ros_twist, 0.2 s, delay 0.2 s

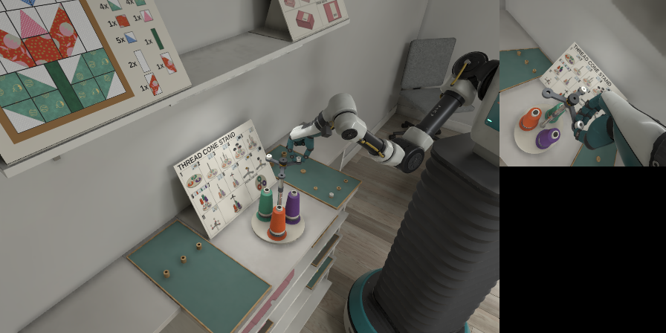R 565 -252 301, 0 0 -100, 73 -68 0, 12, tips 15 32 124, 24 59 125, 7 59 126, -10 42 58, -21 41 53. Base. Camera 1026 529 941, -28 -75 -61, -94 34 1

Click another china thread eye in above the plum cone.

twist: {linear: {x: 0.000, y: 0.000, z: 0.000}, angular: {x: 0.00, y: 0.00, z: 0.00}}
gripper: {position: 0.014}
thumb: {thumb_x: -0.002, thumb_y: -0.055, thumb_z: 0.012}
index: {index_x: 0.002, index_y: 0.033, index_z: 0.006}
middle: {middle_x: 0.005, middle_y: 0.036, middle_z: 0.009}
ring: {ring_x: 0.000, ring_y: 0.000, ring_z: -0.007}
little: {little_x: 0.000, little_y: 0.000, little_z: 0.000}
cmd_vel: {linear: {x: 0.000, y: 0.000}, angular: {z: 0.00}}
